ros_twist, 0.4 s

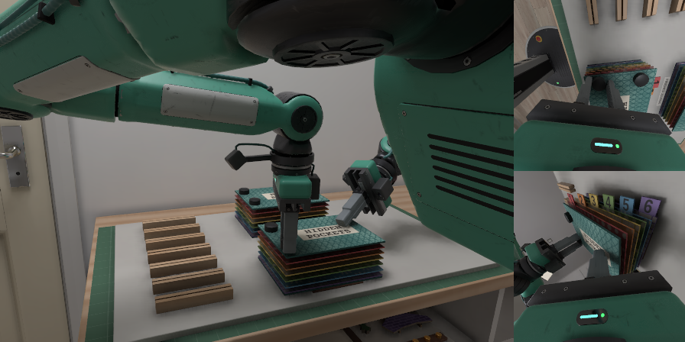R 450 -34 940, -35 80 -49, -1 -53 -85, 0. L 396 109 940, 1 0 -100, 96 -29 1, 29. Base. Camera -116 355 1211, 91 -33 -26, -34 -94 2

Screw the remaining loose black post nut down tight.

right_twist: {linear: {x: 0.000, y: 0.000, z: 0.000}, angular: {x: 0.00, y: 0.00, z: 0.00}}
right_gripper: {position: 0.000}
left_twist: {linear: {x: -0.001, y: -0.002, z: 0.001}, angular: {x: 0.00, y: 0.00, z: 0.01}}
left_gripper: {position: 0.023}
cmd_vel: {linear: {x: 0.000, y: 0.000}, angular: {z: 0.000}}
